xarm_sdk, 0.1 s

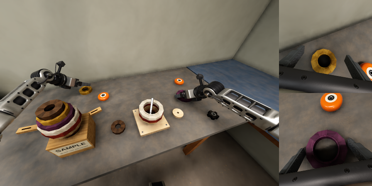R 545 -350 18, 65 8 -76, 12 -99 0, 110. L 675 317 72, 66 -33 -68, -45 -89 0, 105. Base. Head -6 43. Camera 122 -9 460, 73 -8 -68, -11 -99 0
right.set_servo_cartesian([545.1, -350.3, 18.4, 180.0, -40.5, 7.0])
right.set_gripper_position(850)
left.set_servo_cartesian([674.8, 317.2, 71.9, -179.8, -47.4, -26.9])
left.set_gripper_position(813)
base.move(0.0, 0.0, 0.0)
head.move(-6.0, 43.0)

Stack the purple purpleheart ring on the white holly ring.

right.set_servo_cartesian([545.2, -350.3, 18.4, 180.0, -40.5, 7.0])
right.set_gripper_position(657)
base.move(-0.2, 0.0, 0.0)
